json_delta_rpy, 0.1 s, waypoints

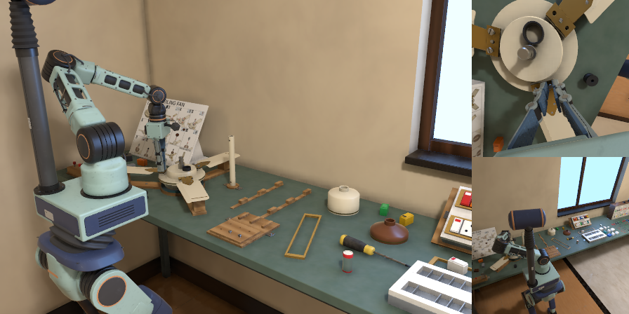R 405 213 94, 0 0 -100, -87 -49 0, 14. Base. Camera -651 -1167 689, 69 65 -31, 67 -74 -3

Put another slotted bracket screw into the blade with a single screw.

{"arm": {"position": {"x": -0.1, "y": -0.4, "z": -1.0}, "rotation": {"roll": 0.0, "pitch": 0.5, "yaw": 0.5}, "grip": 0.12}}
